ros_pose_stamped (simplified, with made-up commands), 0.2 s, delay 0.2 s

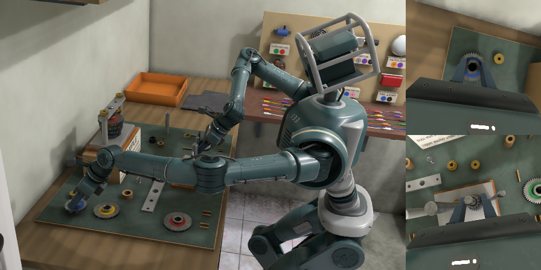R 442 20 93, 56 7 -83, 13 -99 0, 35. L 719 383 51, 55 8 -83, 13 -99 -1, 31. Base. Camera 134 1255 825, 20 -86 -46, -96 -27 8
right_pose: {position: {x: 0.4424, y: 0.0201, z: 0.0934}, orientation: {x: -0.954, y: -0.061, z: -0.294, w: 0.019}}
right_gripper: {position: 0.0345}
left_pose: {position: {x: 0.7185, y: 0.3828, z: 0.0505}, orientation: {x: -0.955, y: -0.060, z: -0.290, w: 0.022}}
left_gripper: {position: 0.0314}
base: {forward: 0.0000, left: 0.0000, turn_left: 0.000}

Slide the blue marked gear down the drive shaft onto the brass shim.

right_pose: {position: {x: 0.4110, y: 0.0136, z: 0.1412}, orientation: {x: -0.953, y: -0.061, z: -0.295, w: 0.019}}
left_pose: {position: {x: 0.6631, y: 0.3223, z: 0.0955}, orientation: {x: -0.954, y: -0.060, z: -0.292, w: 0.021}}
left_gripper: {position: 0.0000}
